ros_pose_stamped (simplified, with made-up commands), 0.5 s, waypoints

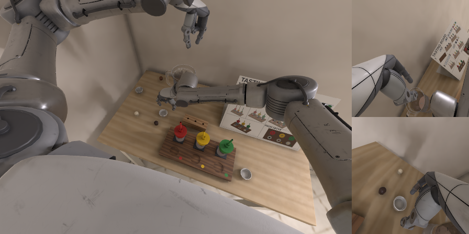R 530 238 92, -1 -1 -100, 7 100 -1, 44, tips 12 10 134, 16 92 135, 7 47 80, -11 44 71. L 584 137 453, 0 0 -100, -86 50 0, 12, tips 15 -31 134, 17 -71 135, 7 -47 80, -11 -44 71. Base. Head 21 58. Camera 121 27 727, 49 18 -85, 35 -94 0
right_pose: {position: {x: 0.5300, y: 0.2378, z: 0.0921}, orientation: {x: -0.037, y: -0.999, z: 0.003, w: 0.006}}
right_gripper: {position: 0.0437}
right_thumb: {thumb_x: 0.0118, thumb_y: 0.0097, thumb_z: 0.1343}
right_index: {index_x: 0.0160, index_y: 0.0919, index_z: 0.1355}
right_middle: {middle_x: 0.0070, middle_y: 0.0474, middle_z: 0.0802}
right_ring: {ring_x: -0.0105, ring_y: 0.0436, ring_z: 0.0713}
left_pose: {position: {x: 0.5839, y: 0.1367, z: 0.4531}, orientation: {x: -0.498, y: 0.867, z: 0.001, w: 0.001}}
left_gripper: {position: 0.0118}
left_thumb: {thumb_x: 0.0153, thumb_y: -0.0307, thumb_z: 0.1339}
left_index: {index_x: 0.0167, index_y: -0.0707, index_z: 0.1354}
left_middle: {middle_x: 0.0071, middle_y: -0.0467, middle_z: 0.0795}
left_ring: {ring_x: -0.0106, ring_y: -0.0436, ring_z: 0.0709}
base: {forward: 0.0000, left: 0.0000, turn_left: 0.000}
head: {pan: 0.361, tilt: 1.017}

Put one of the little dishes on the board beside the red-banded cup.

right_pose: {position: {x: 0.5299, y: 0.2645, z: 0.0778}, orientation: {x: -0.053, y: -0.999, z: 0.002, w: 0.002}}
right_gripper: {position: 0.0439}
right_thumb: {thumb_x: 0.0114, thumb_y: 0.0091, thumb_z: 0.1343}
right_index: {index_x: 0.0160, index_y: 0.0914, index_z: 0.1355}
right_middle: {middle_x: 0.0063, middle_y: 0.0469, middle_z: 0.0797}
right_ring: {ring_x: -0.0105, ring_y: 0.0436, ring_z: 0.0711}
left_pose: {position: {x: 0.5841, y: 0.1365, z: 0.4530}, orientation: {x: -0.498, y: 0.867, z: 0.001, w: 0.001}}
left_gripper: {position: 0.0120}
left_thumb: {thumb_x: 0.0153, thumb_y: -0.0303, thumb_z: 0.1342}
left_index: {index_x: 0.0167, index_y: -0.0708, index_z: 0.1353}
left_middle: {middle_x: 0.0071, middle_y: -0.0468, middle_z: 0.0797}
left_ring: {ring_x: -0.0105, ring_y: -0.0434, ring_z: 0.0707}
base: {forward: 0.0000, left: -0.0001, turn_left: 0.000}
head: {pan: 0.359, tilt: 1.015}
